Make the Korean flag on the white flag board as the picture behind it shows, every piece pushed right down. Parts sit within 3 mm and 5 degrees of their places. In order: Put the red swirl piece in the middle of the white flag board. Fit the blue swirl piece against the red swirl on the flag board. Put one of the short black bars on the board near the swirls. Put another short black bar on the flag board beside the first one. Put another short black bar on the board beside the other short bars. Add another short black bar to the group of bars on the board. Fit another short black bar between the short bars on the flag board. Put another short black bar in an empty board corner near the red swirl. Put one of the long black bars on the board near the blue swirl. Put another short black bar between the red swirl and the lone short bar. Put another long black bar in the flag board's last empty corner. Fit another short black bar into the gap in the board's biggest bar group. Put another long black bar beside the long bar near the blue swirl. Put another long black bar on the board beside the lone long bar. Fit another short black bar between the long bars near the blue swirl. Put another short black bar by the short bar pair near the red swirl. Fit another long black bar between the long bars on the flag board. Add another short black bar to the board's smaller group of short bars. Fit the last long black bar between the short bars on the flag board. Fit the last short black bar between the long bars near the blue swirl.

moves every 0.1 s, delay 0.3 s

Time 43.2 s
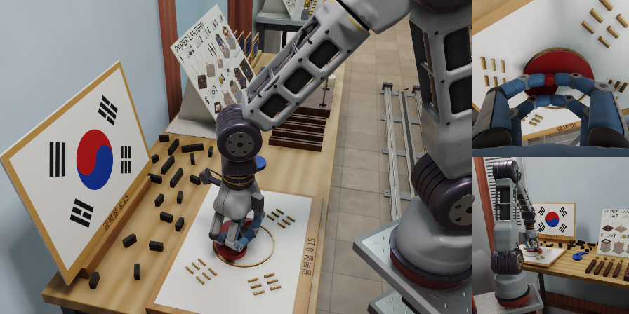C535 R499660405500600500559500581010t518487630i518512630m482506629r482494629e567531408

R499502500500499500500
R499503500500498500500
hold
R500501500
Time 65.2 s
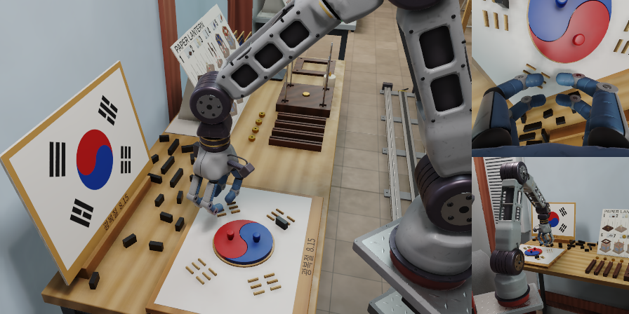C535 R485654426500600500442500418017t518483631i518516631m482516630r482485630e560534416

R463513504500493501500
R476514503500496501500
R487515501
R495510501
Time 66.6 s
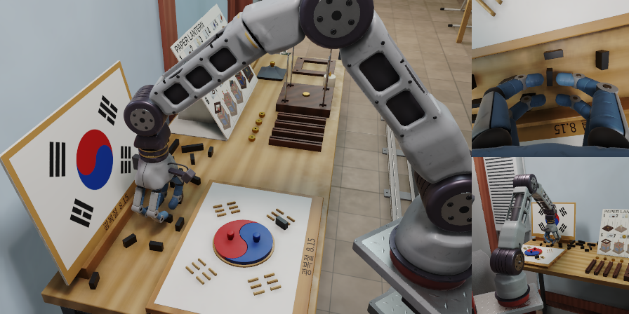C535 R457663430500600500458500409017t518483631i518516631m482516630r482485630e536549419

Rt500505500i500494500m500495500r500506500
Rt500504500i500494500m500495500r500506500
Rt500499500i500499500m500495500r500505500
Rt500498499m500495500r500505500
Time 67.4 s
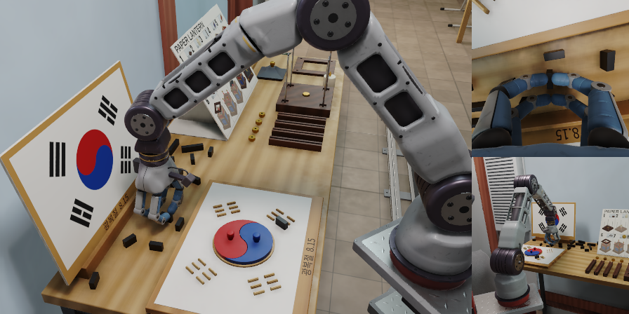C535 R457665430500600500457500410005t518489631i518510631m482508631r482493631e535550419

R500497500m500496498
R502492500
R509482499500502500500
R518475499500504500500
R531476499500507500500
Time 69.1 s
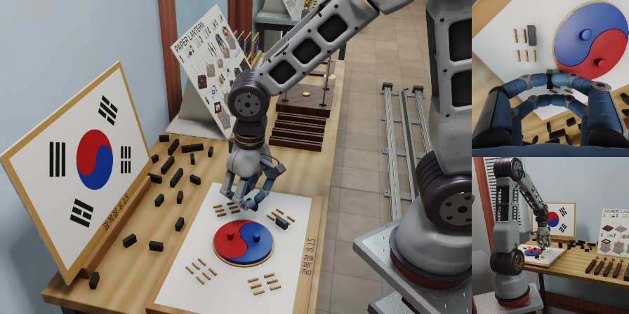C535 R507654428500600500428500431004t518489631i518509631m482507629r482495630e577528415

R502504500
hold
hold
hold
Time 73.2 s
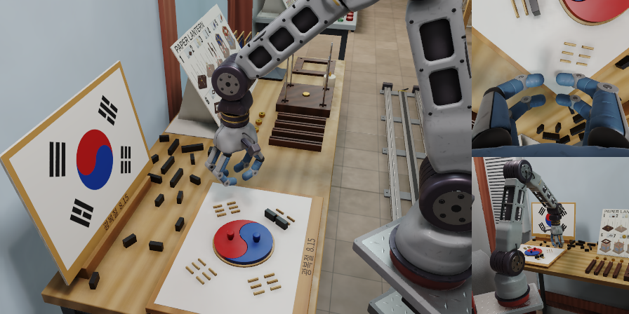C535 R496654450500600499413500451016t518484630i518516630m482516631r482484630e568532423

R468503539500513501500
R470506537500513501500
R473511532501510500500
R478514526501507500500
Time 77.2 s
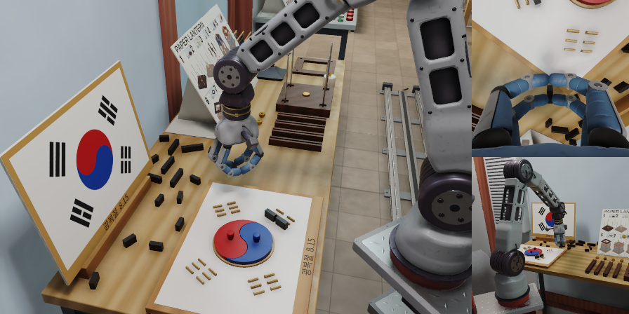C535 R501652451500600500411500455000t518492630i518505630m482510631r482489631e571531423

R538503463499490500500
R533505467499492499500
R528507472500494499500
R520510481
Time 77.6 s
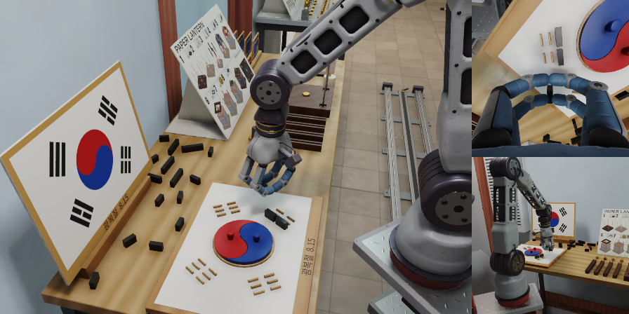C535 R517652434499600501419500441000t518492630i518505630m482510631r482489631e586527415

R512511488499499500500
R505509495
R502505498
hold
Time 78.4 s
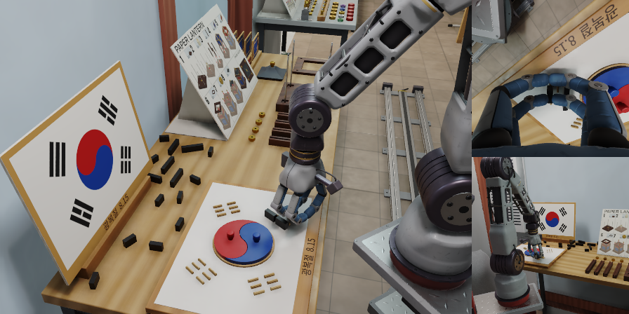C535 R531658421500600500425500434000t518492630i518505630m482510631r482489631e595525412

R500502500
R500504500500501500500
R500505500
R500505500500501499500
R500505500
R499504500
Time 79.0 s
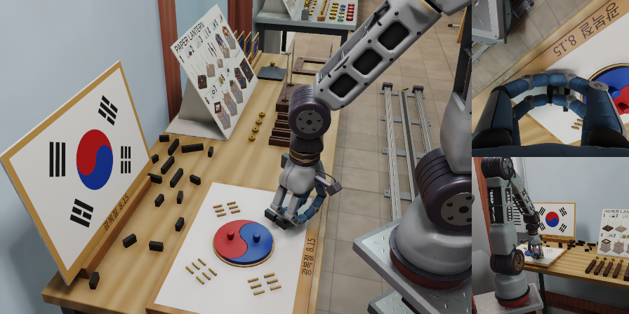C535 R531659421500600500425500434000t518492630i518505630m482510631r482489631e594526412

R500503500
R500503500
hold
R500500500
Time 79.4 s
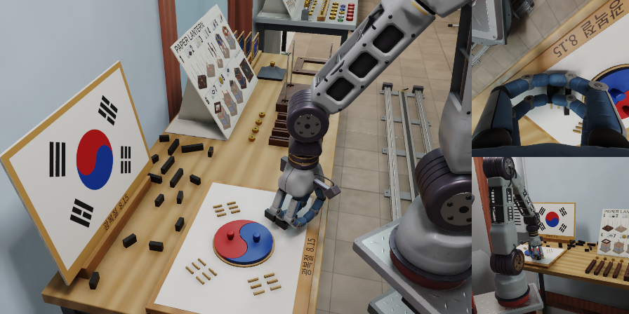C535 R531661421501600500424500435000t518492630i518505630m482509631r482489631e592526412

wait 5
R500499500
Rt500499500i500501500m500498499r500502499
Rt500495500i500506500m500503499r500498499
Rt500492501i500510501m500506500r500496500
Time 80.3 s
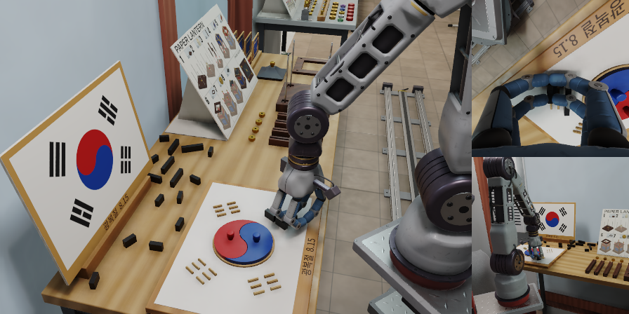C535 R531661421501600500424500435000t518492630i518505630m482510631r482489631e591526412

Rm500507500r500495500
Rm500505501
Rt500499500i500503500m500502500
hold
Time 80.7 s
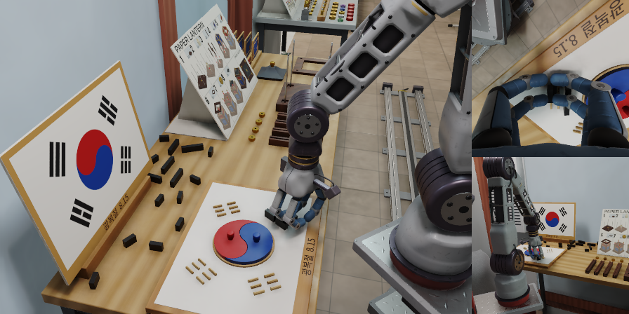C535 R531661421501600500424500435006t518488630i518510630m482511630r482488630e592526412

R500497500
R498493502
R493487511500502501500
R487483522500504500500
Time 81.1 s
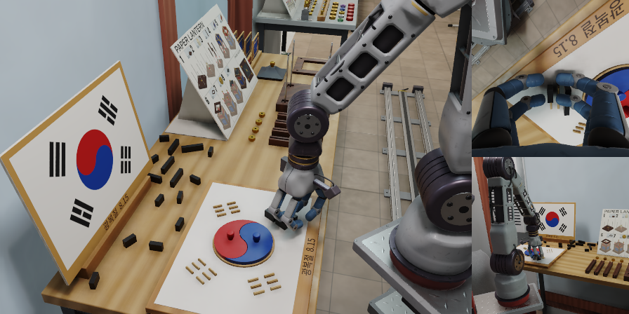C535 R531661421501600500424500435016t518484631i518516631m482516630r482484631e592526412

R480485533500508500500
R474490540500512500500
R472495543501515500500
R473498543501516500500
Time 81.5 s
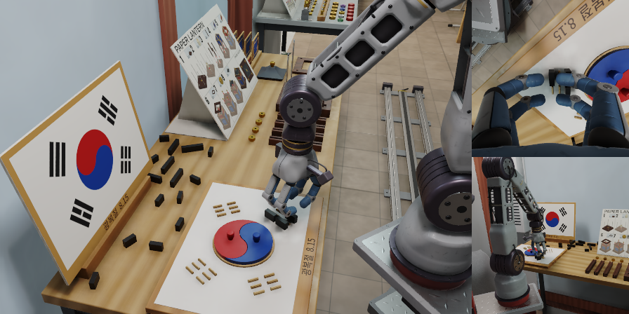C535 R527655427500600500422500438016t518484631i518516631m482516630r482484631e594526413

R473499544501515500500
R472499544501515500500
R472500543501516500500
R473500543501516500500
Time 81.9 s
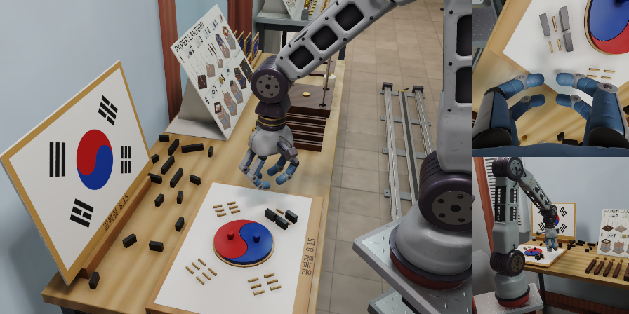C535 R515653446500600500410500457016t518484631i518516631m482516630r482484631e583527418

R473500544500515501500
R472501544500515501500
R472501544501515500500
R473502543501515500500
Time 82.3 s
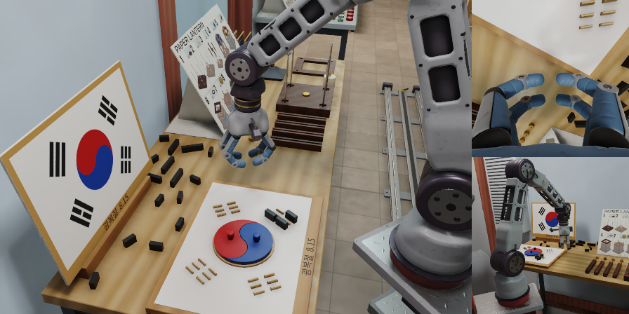C535 R504652465500600500402500478016t518484631i518516631m482516630r482484631e571531427

R473504542501516500500
R474507541501515500500
R477512536501511501500
R482516529500507501500
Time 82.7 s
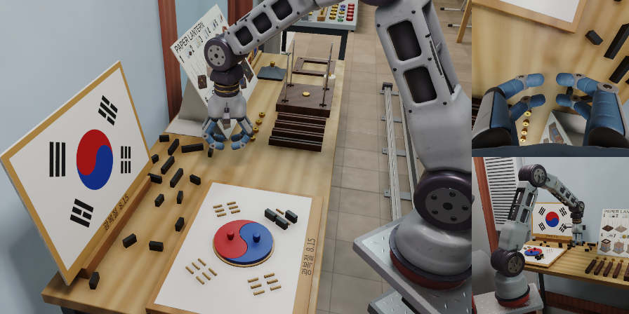C535 R492653483500600500400500501016t518484631i518516631m482516630r482484631e560538438

R489517518500504500500
R494516509
R498511503
R500505500
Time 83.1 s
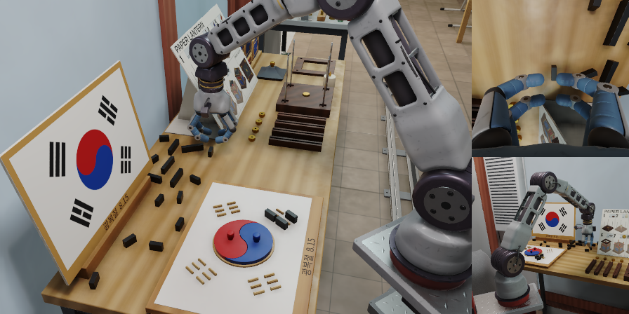C535 R483659498500600499401500516016t518484631i518516631m482516630r482484631e550547449

R500501499
hold
hold
hold
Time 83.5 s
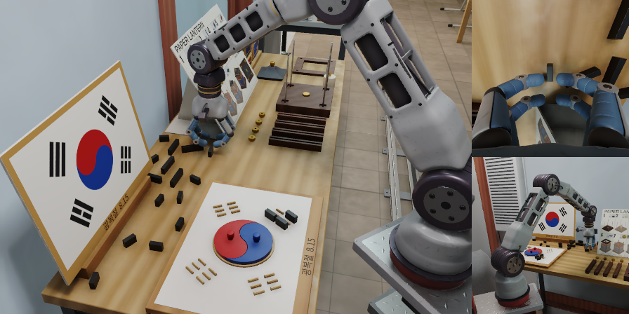C535 R482662499500600500401500517016t518484631i518516631m482516630r482484631e547550451

hold
R500505501500501500500
R501509501t500503500i500498500m500498500r500502500
R501509500500501500500t500506500i500495500m500495500r500505500
R500505500
Rt500504500i500495500m500495500r500505500
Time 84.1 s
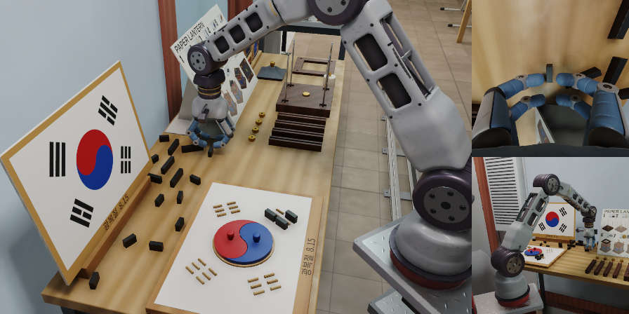C535 R482664499500600500401500517016t518484631i518516631m482516630r482484631e547551451

R500501500t500503500i500495500m500495500r500505500
Rt500498500i500500499m500495500r500505500
Ri500500499m500495500r500505500
Rt500500499i500499499m500499500r500501500
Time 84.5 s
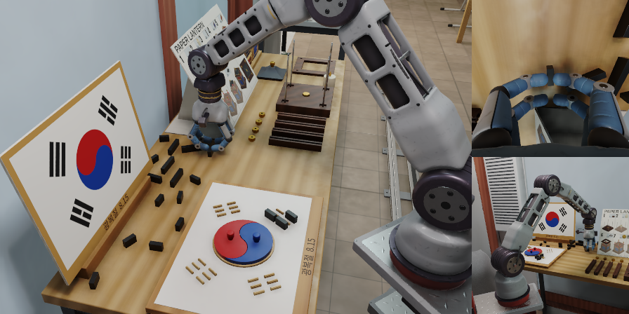C535 R482666499500600500402500518006t518490631i518512631m482511630r482489631e546551452

R500500500t500504498i500495498m500498498r500502498
Rt500505498i500493498m500496497r500504497
R500499500
R500497500
R501492498i500494497
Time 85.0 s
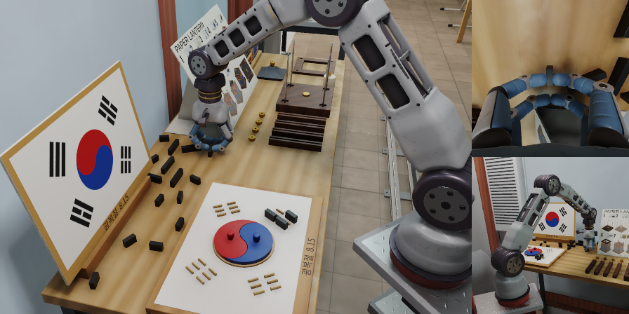C535 R482666499500600500402500518006t518489631i518511630m482507631r482493631e546551452

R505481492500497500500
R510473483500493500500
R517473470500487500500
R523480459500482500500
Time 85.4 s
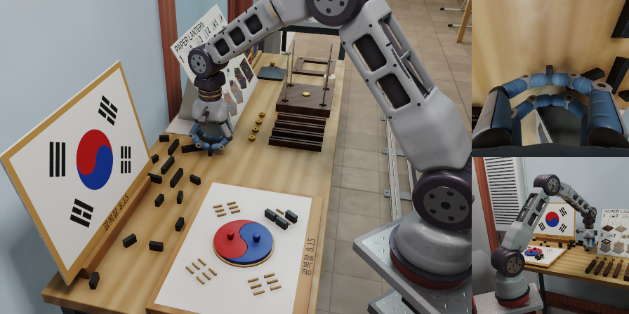C535 R482664499500600500402500518005t518490631i518510631m482506630r482494630e547551451

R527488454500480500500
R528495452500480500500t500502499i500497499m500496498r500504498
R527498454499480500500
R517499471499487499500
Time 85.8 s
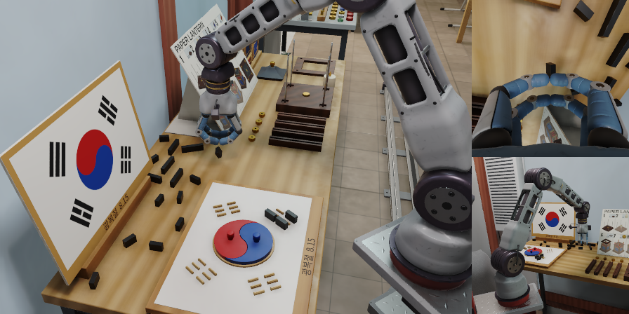C535 R489654487500600501400500500000t518492629i518506629m482506630r482494630e556541442

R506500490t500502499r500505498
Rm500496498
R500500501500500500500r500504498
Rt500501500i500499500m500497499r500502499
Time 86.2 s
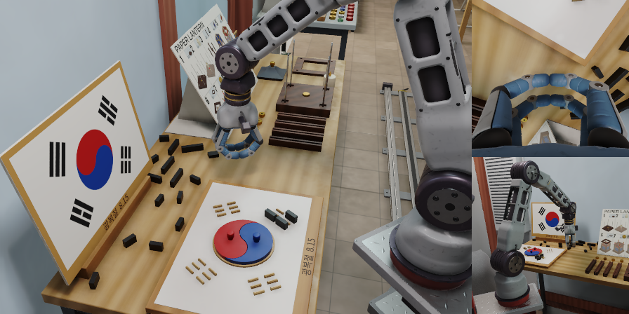C535 R499652469500600501403500474000t518493629i518506629m482506629r482494630e566534431

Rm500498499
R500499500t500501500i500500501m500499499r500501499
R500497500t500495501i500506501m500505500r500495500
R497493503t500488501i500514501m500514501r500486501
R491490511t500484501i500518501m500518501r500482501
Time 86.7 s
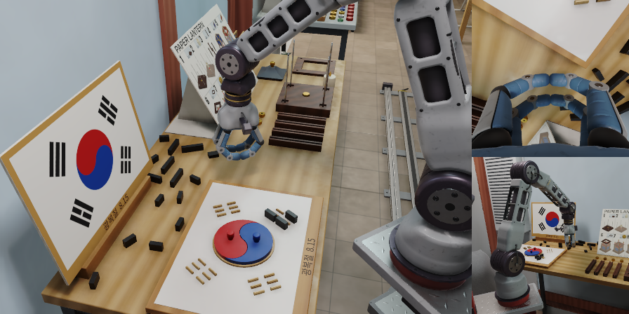C535 R500652469500600500404500474000t518492630i518506629m482506630r482494630e566534431

R484490520m500514501
R477494529500499500500t500493500i500508500r500492500
R474502532
R477515529500499500500
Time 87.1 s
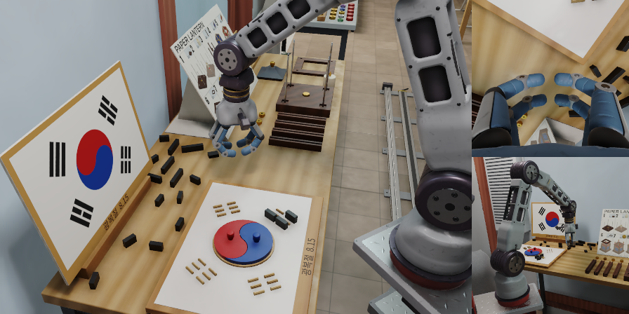C535 R498650471500600500404500474019t518482631i518517631m482517631r482483631e566534432

R482525523500499500500
R488529514
R493528507500499501500
R498523503
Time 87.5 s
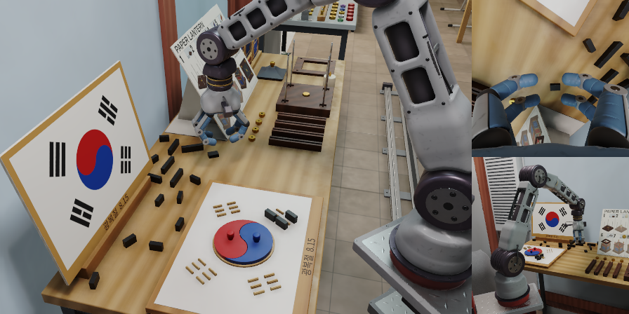C535 R488651484500600500404500473034t518475631i518524631m482524631r482475631e557540439

R500516501
R500508500
R500504500
hold
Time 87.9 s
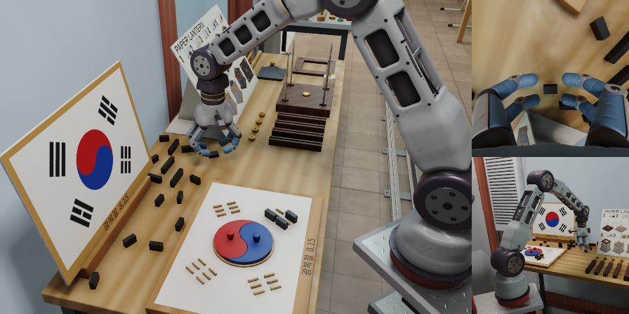C535 R485662488500600500404500471034t518475631i518525631m482524631r482475631e550546445

hold
hold
hold
hold
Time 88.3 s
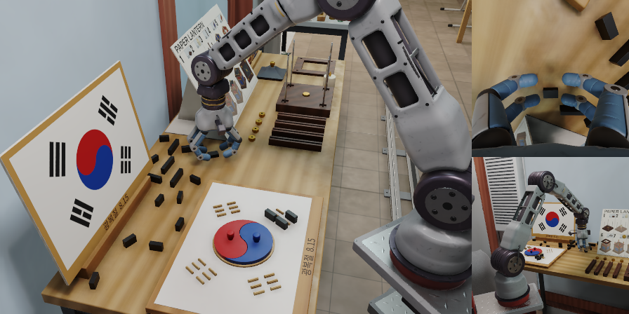C535 R485665488500600500404500471034t518475631i518525631m482524631r482475631e549547445

R500504500
R499507500500499499500t500504500i500498500m500498500r500502500
R499508500t500507500i500495500m500495500r500505500
R500505500m500495500r500505500
Ri500495500m500495500r500505500
Ri500495500m500495500r500505500
Rt500501500i500495500m500496500r500505500
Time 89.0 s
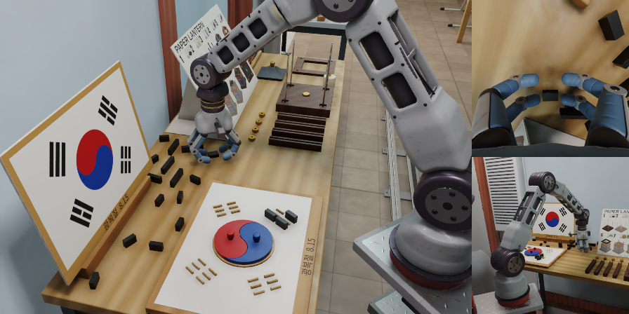C535 R485667488501600500405501470029t518478631i518523631m482523631r482477631e548548446

Rt500502500m500500499r500500499
R500501500t500499499i500499499m500497498r500502498
Rt500500498i500497498m500494497r500505497
Rt500501499i500497498r500506498
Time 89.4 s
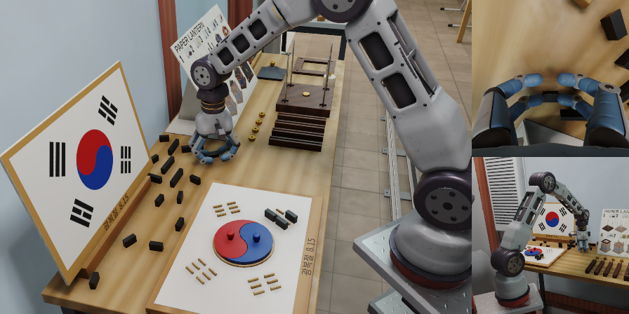C535 R485667488501600500405500470019t518482631i518517631m482519632r482481631e548548446

Rt500501499
hold
hold
hold
hold
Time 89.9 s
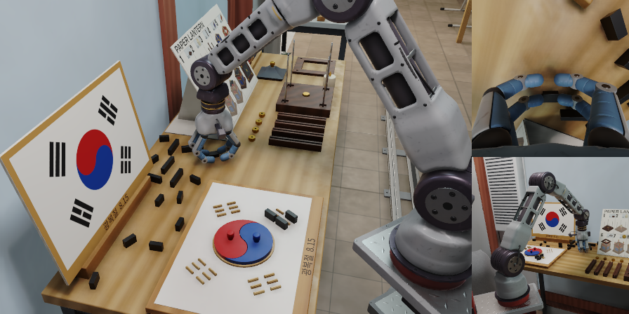C535 R485667488501600500405500470014t518483629i518513629m482519631r482481630e548548446

R500499500
R500495500
R501488500498498500500
R502481499495496499500
R506477498488490495500
R511476496482483492500
R517480495478480489500m500494497
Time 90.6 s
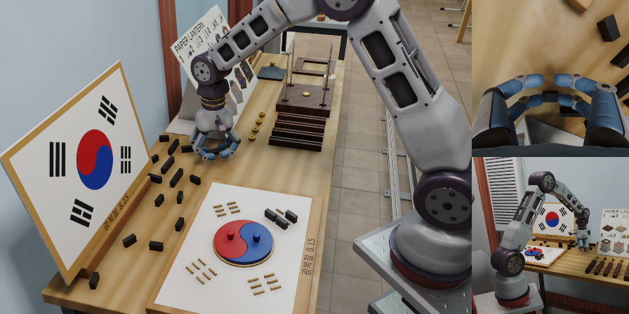C535 R485664488501600498405500469014t518483629i518513629m482518631r482481631e549547446

R521484493478479487500
R523490490478479484500
R524494489480479483500
R525499489481479481500
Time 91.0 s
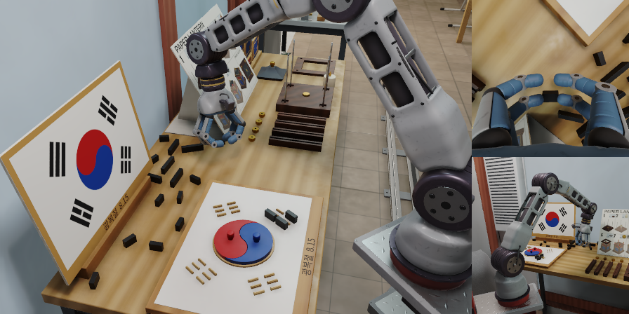C535 R491655485516595474415500447014t518483629i518513629m482518631r482481631e549549450

R526501488483479480500
R525503487484479479500
R525504486486479478500
R525507487488479477500
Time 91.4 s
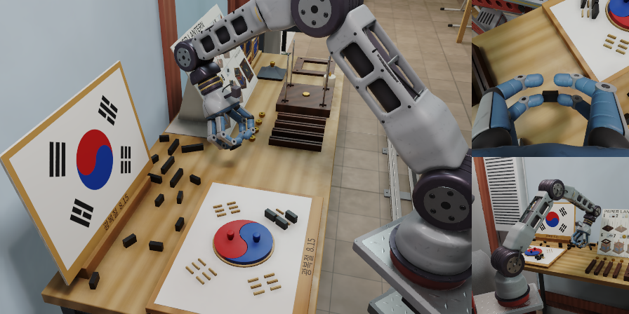C535 R503652480549577459436500423014t518483629i518513629m482518631r482481631e541558456

R524509487490480477500
R520511489493484482500
R516513492496490488500
R510512496499495494500
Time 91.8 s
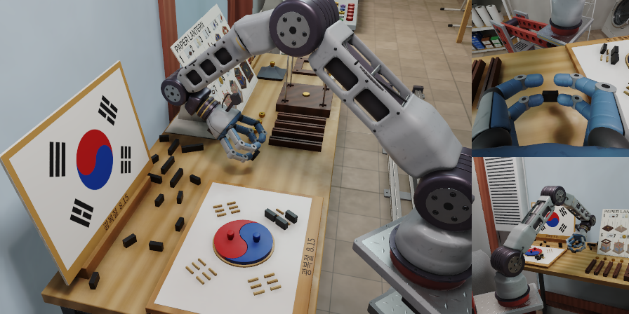C535 R514653475581549467462500407014t518483629i518513629m482518631r482481631e531567455

R504511498
R501507499
R500504499500500500500
R500501500
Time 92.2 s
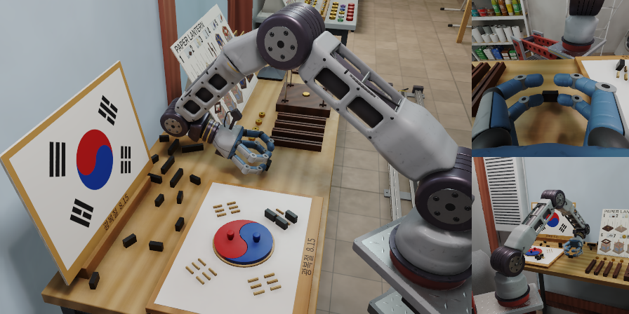C535 R520658472591534476475500403014t518483629i518513629m482518631r482481631e525572453

hold
hold
hold
R500501500
R500502500
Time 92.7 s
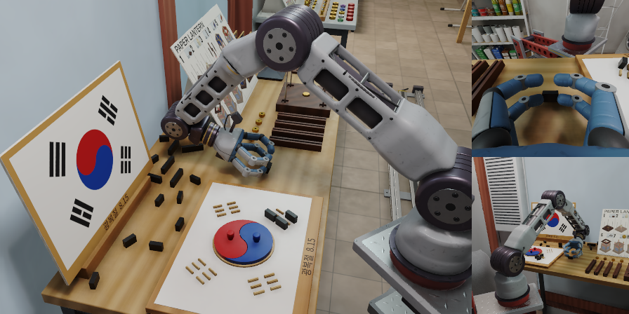C535 R521659472591534476475500403014t518483629i518513629m482518631r482481631e524573453

R500503500
R500503500
R500503500
R500503500
R500503500
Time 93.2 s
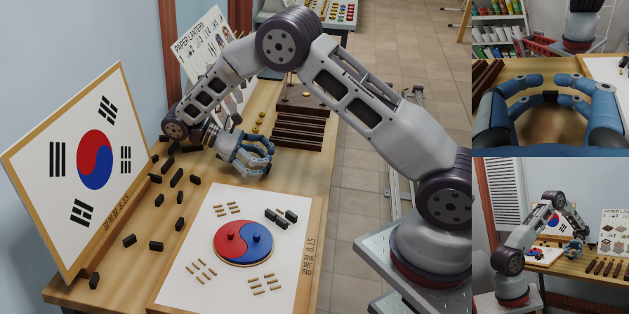C535 R521660472591534476475500403014t518483629i518513629m482518631r482481631e524574453

R500503500
R500503500
R500503500
R500499500
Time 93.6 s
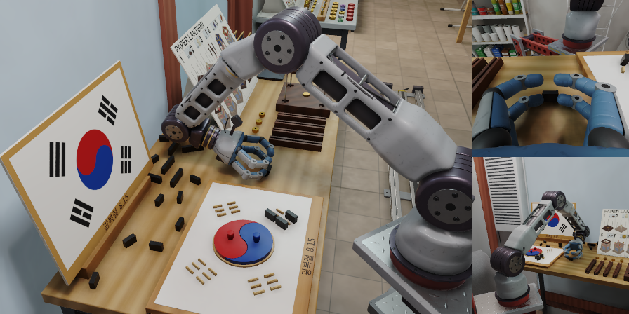C535 R521661472591534476475500403014t518483629i518513629m482518631r482481631e524574453

hold
hold
hold
hold
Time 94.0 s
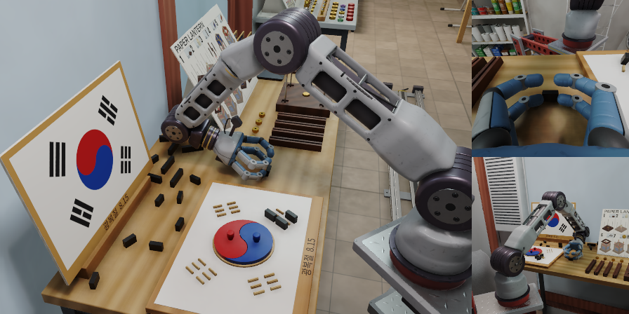C535 R521662472591534476475500403014t518483629i518513629m482518630r482481631e524575453

hold
R499501500
R498502500
hold
R498501501r500506497
Rt500498501i500503501m500497499r500503498
Rt500493501i500509502m500504500r500497499
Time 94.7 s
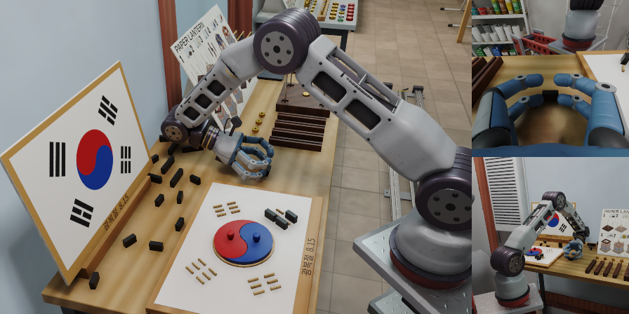C535 R520662472591534476475500403014t518483629i518513629m482518630r482481631e523575453

R500500500t500491502i500513502m500508500r500493500
Rt500492501i500512501m500509500r500492500
Rm500506500
Ri500503500
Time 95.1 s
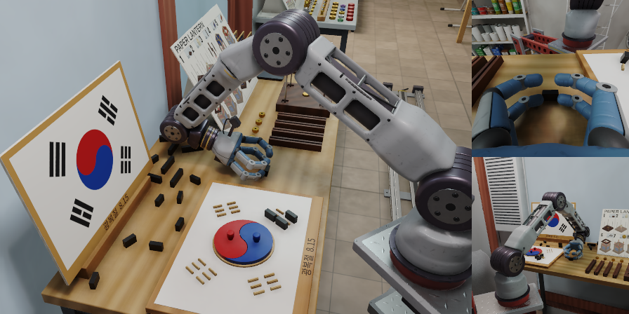C535 R520662472591534476475500403018t518481630i518515629m482519630r482481630e523576454

hold
hold
hold
hold
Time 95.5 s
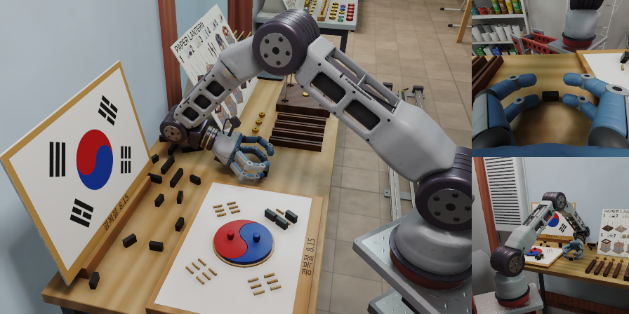C535 R520662472591534476475500403038t518473631i518527630m482527631r482473630e523576454

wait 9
R499500500
R496497501
R492494502
R488492503
R488491503
R492492502501500502500
R496493501501500506500
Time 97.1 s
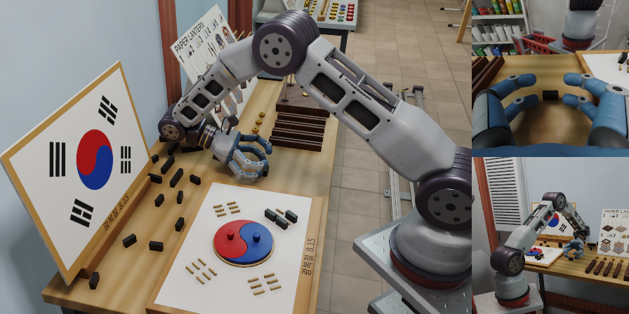C535 R518661472591534476475500403038t518473631i518527630m482527631r482473630e523576453

R498491501502500510500
R499488501504500514500
R499486500505500517500
R498485500505500518500
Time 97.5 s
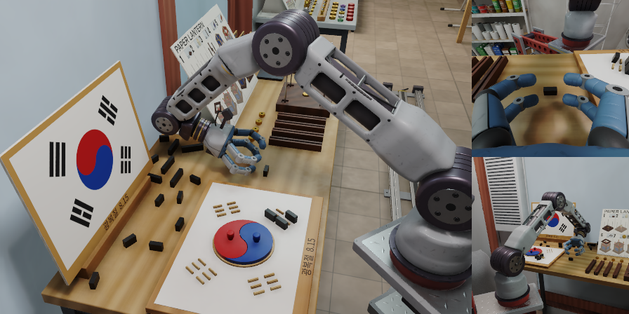C535 R514658473589538477475500403038t518473631i518527630m482527631r482473630e523575453

R498485500504500518500
R499487501504500516500
R499490500503500512500
R499493500502500508500
